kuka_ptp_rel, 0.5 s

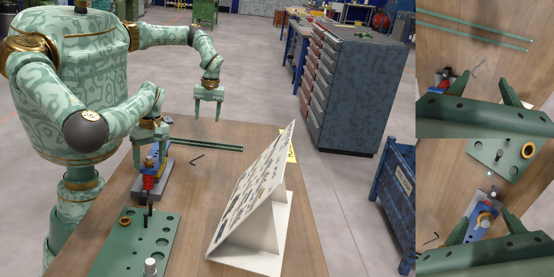R joints 75 28 -90 123 107 -113 -15, 323 -75 118, 2 -2 -100, -54 -84 0, 74. L joints 94 62 -100 122 114 -97 14, 382 269 164, 1 -1 -100, 97 25 0, 66. Torso joints 421. Base. Camera 786 -957 663, -28 87 -42, 94 34 9

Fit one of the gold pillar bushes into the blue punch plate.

R: PTP_REL {A1 2.66, A2 -3.41, A3 -2.33, A4 -1.45, A5 1.03, A6 2.36, A7 17.43}
L: PTP_REL {A1 0.01, A2 -0.03, A3 -0.01, A4 0.02, A5 0.00, A6 -0.01, A7 0.05}
